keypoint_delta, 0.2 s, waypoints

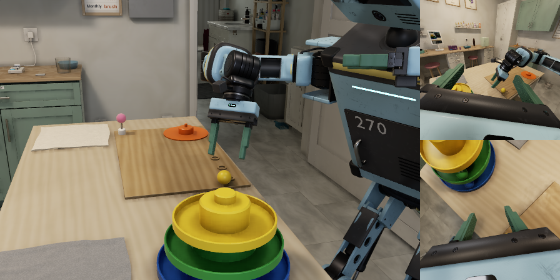R 45 356 926, -16 88 -45, -94 0 34, 64. L 270 124 804, -93 7 37, 37 19 91, 110. Base. Camera 493, 1 33 94, 100 -2 0

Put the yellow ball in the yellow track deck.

R501518551501502504501502504 L500500500500500500500500500 B500500500
